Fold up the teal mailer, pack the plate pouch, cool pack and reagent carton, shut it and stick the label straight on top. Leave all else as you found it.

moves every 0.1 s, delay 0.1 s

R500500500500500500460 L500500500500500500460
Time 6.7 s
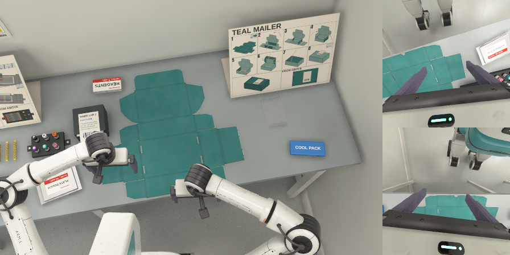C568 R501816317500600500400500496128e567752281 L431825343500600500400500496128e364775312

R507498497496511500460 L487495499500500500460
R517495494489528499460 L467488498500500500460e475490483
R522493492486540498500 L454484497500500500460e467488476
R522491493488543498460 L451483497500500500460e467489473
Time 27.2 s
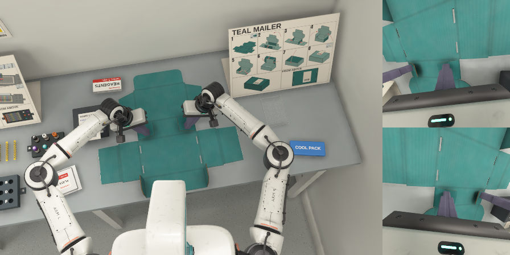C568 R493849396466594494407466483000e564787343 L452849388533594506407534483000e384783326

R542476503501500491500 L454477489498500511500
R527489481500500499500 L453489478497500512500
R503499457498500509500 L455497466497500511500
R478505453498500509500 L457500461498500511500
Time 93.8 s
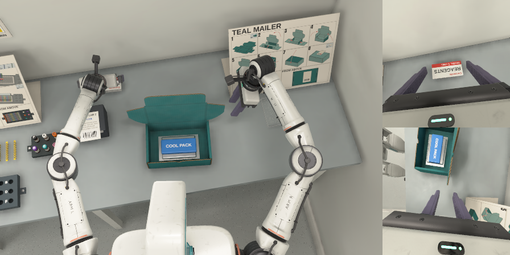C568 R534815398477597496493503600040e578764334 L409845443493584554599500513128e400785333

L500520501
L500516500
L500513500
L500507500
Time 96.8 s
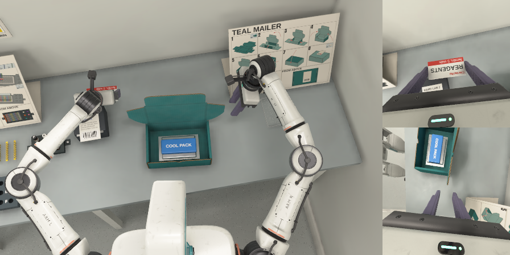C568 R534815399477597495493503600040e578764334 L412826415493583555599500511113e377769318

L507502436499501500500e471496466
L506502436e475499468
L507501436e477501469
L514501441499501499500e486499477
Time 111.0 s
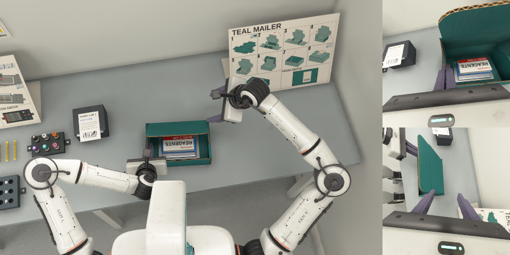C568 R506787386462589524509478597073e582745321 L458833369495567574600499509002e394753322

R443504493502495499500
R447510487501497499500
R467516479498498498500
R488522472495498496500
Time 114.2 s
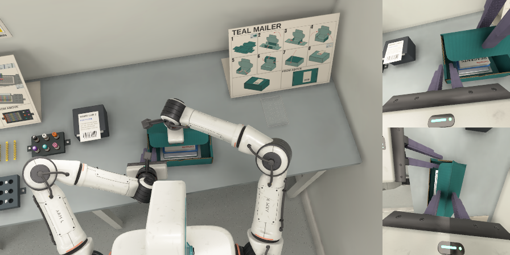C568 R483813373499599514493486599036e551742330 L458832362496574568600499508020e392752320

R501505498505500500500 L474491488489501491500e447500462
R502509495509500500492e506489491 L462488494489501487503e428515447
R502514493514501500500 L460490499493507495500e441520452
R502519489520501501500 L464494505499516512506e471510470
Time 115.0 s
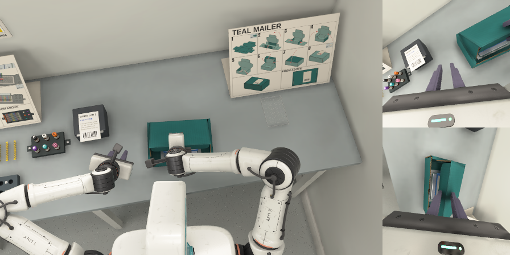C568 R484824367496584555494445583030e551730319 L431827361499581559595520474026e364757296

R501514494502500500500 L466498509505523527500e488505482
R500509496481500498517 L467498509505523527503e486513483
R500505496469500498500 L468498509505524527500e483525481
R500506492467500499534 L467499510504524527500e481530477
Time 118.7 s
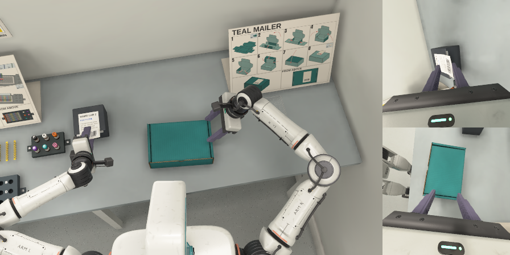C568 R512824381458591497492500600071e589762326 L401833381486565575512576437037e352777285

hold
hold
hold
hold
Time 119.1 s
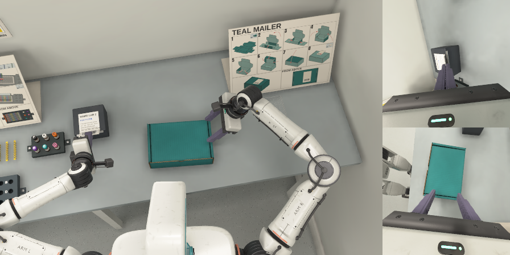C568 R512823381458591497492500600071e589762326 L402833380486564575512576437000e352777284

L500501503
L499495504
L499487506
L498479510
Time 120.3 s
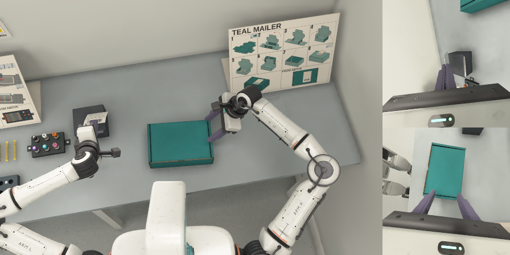C568 R512824381458591497492500600071e589762326 L419809381488564576510577437000e361762295

L564503493e541476542
L564502492500502500500e547478540
L564501492500503500500e551481536
L564501492e554484533
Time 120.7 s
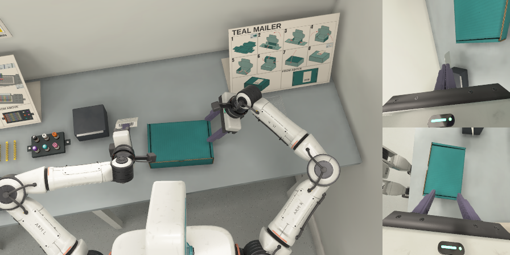C568 R512824381458591497492500600071e589762326 L443810378489564576508577436000e376754309

L564502492500502499500e557488529
L564502492500503499500e559491523
L563502492500503500500
L559501492500503500500
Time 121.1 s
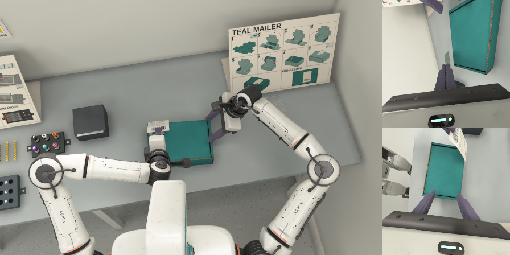C568 R512824381458591497492500600071e589762326 L471811375492564576507577436000e401748322

L551501493
L535501496
L519501498
L507500499
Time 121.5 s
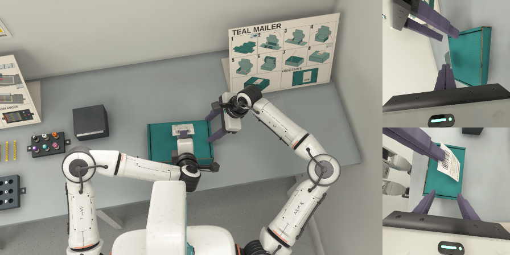C568 R512824381458591497492500600071e589762326 L491811373493564576506577436000e423748326

L502500499500501499500
hold
L499500500500501500500
hold
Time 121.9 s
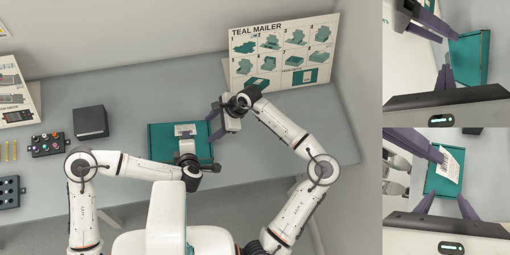C568 R512824381458591497492500600071e589762326 L491811373494564576506577436000e423748326

L500501500
L500508500
L500516499
L500516499
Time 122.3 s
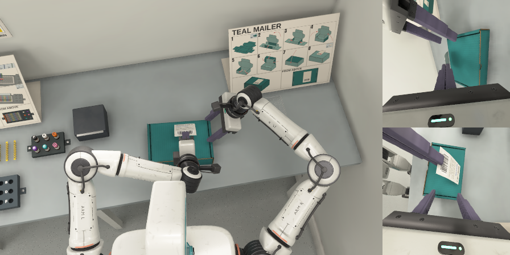C568 R512824381458591497492500600071e589762326 L491815372494564576505577436000e423750327

L500513499
L501513494
L501515488
L501519486
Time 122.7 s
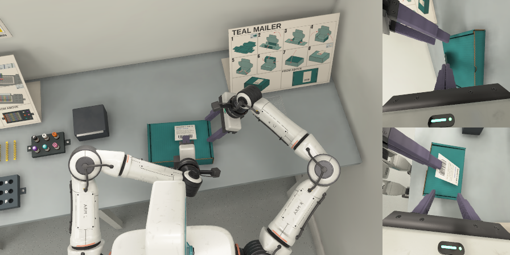C568 R512824381458591497492500600071e589762326 L491820371494564576505577436000e425751328

R496501500500500500476 L501522488
R474506500 L500521491e510506502
R452512500500500500460 L500519494
R446517499500500500460 L499515497
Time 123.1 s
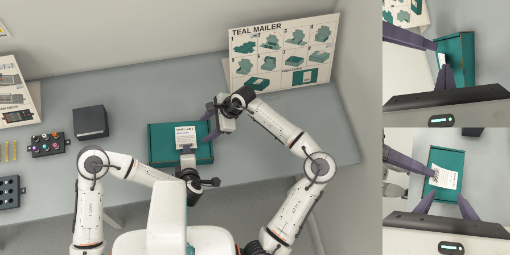C568 R504825381458591497492500600069e586761328 L492829366494564577505577436000e429754329

R453520499500500500469 L500511498
R472523500e481505511
R489524500e493506505 L500501500500500500512
R499515500 L500500500
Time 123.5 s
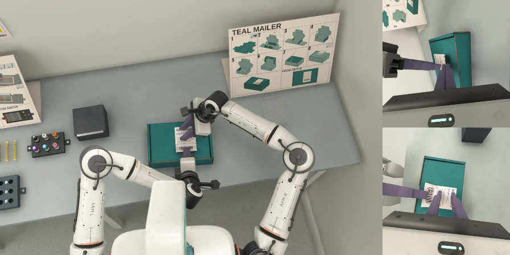C568 R488835381459591496492501600028e573763335 L492833365494564577505577436000e430756330

R501507499
hold
hold
hold
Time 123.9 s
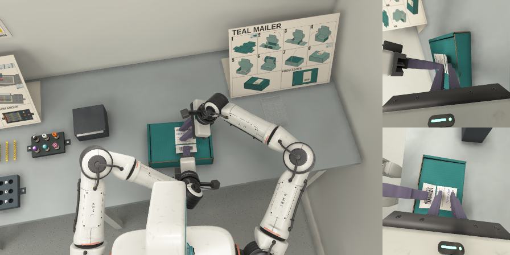C568 R488836381458591497492499600027e574764336 L492833365494564577505577436012e430757330

L501500499
L501499494
L500498488
L501497480
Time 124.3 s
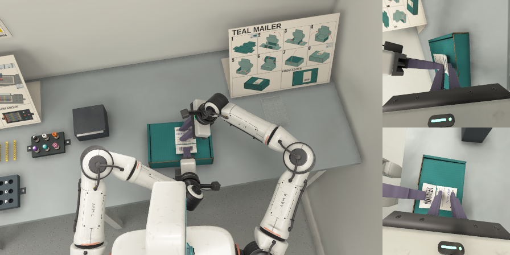C568 R488836381458591498492499600027e574764335 L492833363494564577505577436012e431757330

R501505499 L498495474499500500514
R501498498 L479491481495500499500
R501491493 L458486491491500498527
R501490481 L447484495489501497500
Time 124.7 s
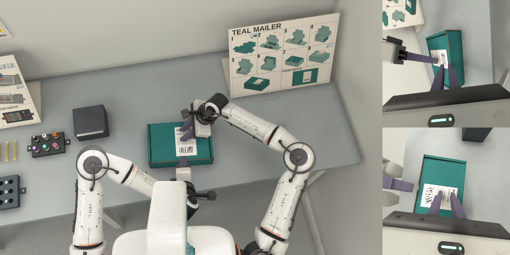C568 R488835380458591497492500600027e574764335 L486829355495568574506574433012e428754329

R502497470 L447484495489501496537
R503507478 L448484495489500497500e421500473
R502513493 L447484496489500497514e425505465
R500509500 L447484496489501497500e430513459
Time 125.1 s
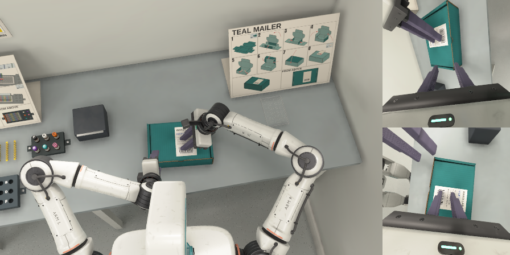C568 R489836371458591497492500600027e579761332 L460821352501580560509560420066e386754317

R499502500 L447485496489501497513e438518455
R499494500 L447485496489500497500e447521453
R502483500500500500504 L451485496490500498500e460520458
R519471498 L469491497494500499500e479512474
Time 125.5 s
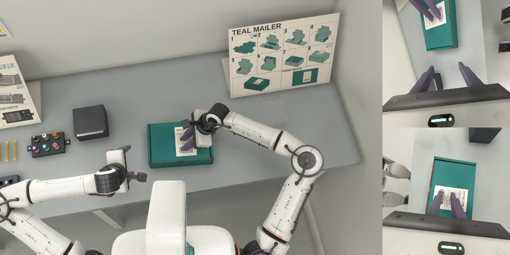C568 R489834371458591497492500600027e579761332 L440815350506588548510547412079e366760301

R538465495501500498519 L490496499498500500500
R552471493502500496500e531489473
R556479492503500494536e532492470
R557485491503501493500e531497470
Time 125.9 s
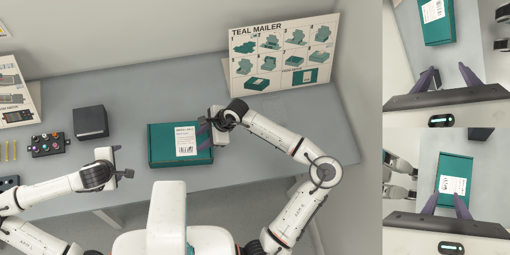C568 R506821369461592500493497600057e588757324 L435813349507589544510544411079e360763294

R558486491503501493517e530502470
R560487492503501492500e528503469
R556488492503501492500e523505472
R534493495e513504483
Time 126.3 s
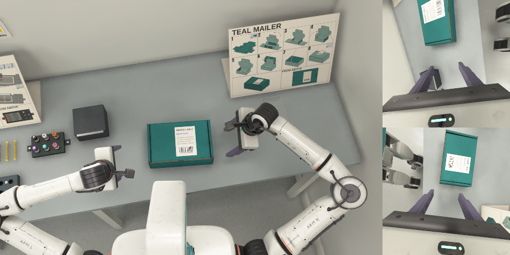C568 R531815366471595506494492600080e602757310 L435814349507589545510544411079e360763295

R512498498
hold
R500500501500500499500
hold
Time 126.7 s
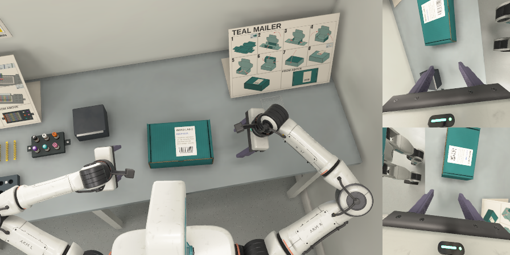C568 R537813365473596506494492600080e606758306 L435814349507589545510544411079e360763295

R500501500
hold
hold
R500500500
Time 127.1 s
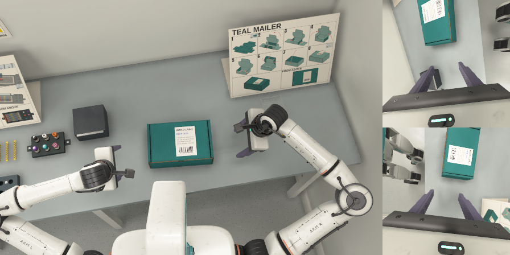C568 R537814365474596506494492599080e605758306 L435814349507589545510544411079e360763295

hold
hold
hold
hold
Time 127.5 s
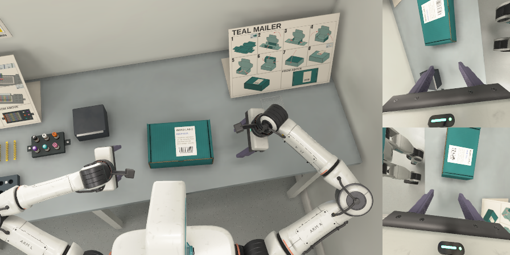C568 R537814365474596506494492599080e605758306 L435814349507589545510544411079e360763295

done
